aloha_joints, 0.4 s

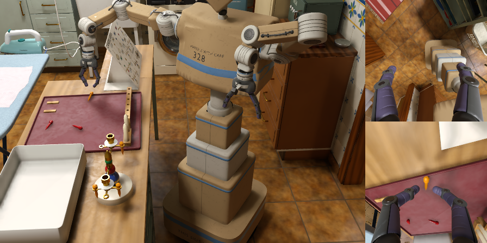R joints 68 100 -83 84 -65 12 -33, 234 -650 877, 18 7 -98, -34 94 0, 27, tips 0 -22 146, 0 22 146. L joints 139 35 -113 140 -64 30 -76, 260 227 1041, 0 0 -100, 0 -100 0, 126, tips 0 75 146, 0 -74 147. Torso joints 503. Base. Camera 1444 734 1894, -68 -45 -58, -55 84 -1
[2.432, 0.618, -1.965, 2.444, -1.121, 0.522, -1.330, 1.00, 0.000, 0.075, 0.146, 0.000, -0.074, 0.147, 1.184, 1.750, -1.453, 1.466, -1.129, 0.211, -0.583, 0.22, 0.000, -0.022, 0.146, 0.000, 0.022, 0.146, 0.503, 0.000, 0.000, 0.000]

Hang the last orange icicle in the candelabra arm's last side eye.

[2.432, 0.619, -1.965, 2.445, -1.121, 0.522, -1.330, 1.00, 0.000, 0.075, 0.146, 0.000, -0.074, 0.147, 1.127, 1.697, -1.555, 1.437, -0.972, 0.214, -0.551, 0.22, 0.000, -0.023, 0.146, 0.000, 0.022, 0.146, 0.503, 0.000, 0.000, 0.000]
